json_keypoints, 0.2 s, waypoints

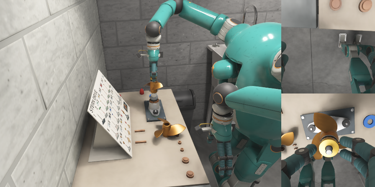R 441 -153 1007, 2 0 -100, -8 -100 0, 36, tips 0 -27 146, 12 26 147, -12 26 146. L 276 307 907, 0 0 -100, 0 -100 0, 126, tips 0 75 145, 12 -74 147, -12 -74 147. Base. Camera 535 842 1453, -2 -88 -47, -100 5 -5
{"right": {"points": [439.0, -153.8, 1127.4, 443.3, -125.4, 1007.5, 438.5, -181.6, 1007.3], "thumb": [0.0, -27.2, 145.7], "index": [11.5, 26.2, 146.6], "middle": [-11.5, 26.4, 146.3]}, "left": {"points": [276.4, 307.8, 1026.7, 276.2, 234.4, 907.0, 276.1, 380.5, 906.5], "thumb": [0.0, 75.1, 145.4], "index": [11.5, -74.0, 146.6], "middle": [-11.5, -74.0, 146.6]}, "base": [0.0, 0.0, 0.000]}

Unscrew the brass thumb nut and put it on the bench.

{"right": {"points": [438.7, -153.9, 1127.3, 444.7, -126.0, 1007.4, 436.5, -181.4, 1007.2], "thumb": [0.0, -27.1, 145.7], "index": [11.5, 25.6, 146.5], "middle": [-11.5, 26.6, 146.2]}, "base": [-0.1, 0.2, 0.000]}
